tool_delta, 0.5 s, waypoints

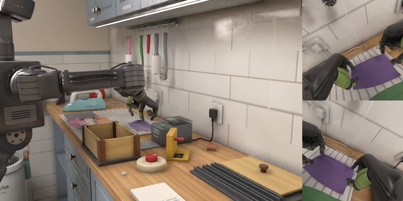R -20 334 1413, -11 97 23, 90 0 43, 19, tips 15 24 124, 15 71 125, 6 43 74, -10 40 66, -21 39 59. L -81 332 1535, 11 97 -23, -90 0 -44, 18, tips 15 -24 124, 15 -70 125, 6 -44 74, -10 -40 66, -21 -39 59. Base. Camera 406, 0 17 99, 100 1 0

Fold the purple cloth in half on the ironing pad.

R497499526500502500488t500508501i500491500m500501500r500500501l500500501 L495501526500502501489t500493500i499507501m499500501r500500501l499500501 B500500500
